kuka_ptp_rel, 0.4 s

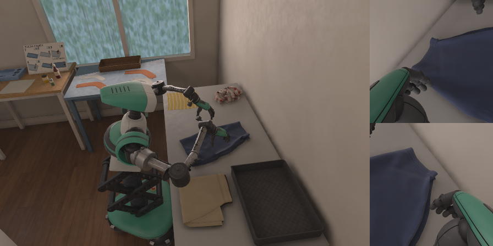R joints 102 46 -77 109 68 -71 40, 572 -83 115, 0 1 -100, 91 40 1, 80, tips 15 -1 125, 21 94 126, 4 94 125, -13 95 122, -28 96 107. L joints 90 62 -64 120 67 -77 40, 534 175 117, 0 1 -100, -96 28 0, 80, tips 15 1 125, 21 -94 126, 3 -94 125, -13 -95 122, -28 -96 107. Torso joints 148. Base. Camera 292 -1187 1173, 6 78 -62, 99 -12 -6

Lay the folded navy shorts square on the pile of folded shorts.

R: PTP_REL {A1 -3.09, A2 -0.99, A3 -1.70, A4 0.28, A5 -4.43, A6 2.17, A7 2.50}
R: GRIP(80.4)
L: PTP_REL {A1 -2.16, A2 -6.39, A3 -3.89, A4 1.02, A5 -10.88, A6 -5.27, A7 15.72}
L: GRIP(80.1)
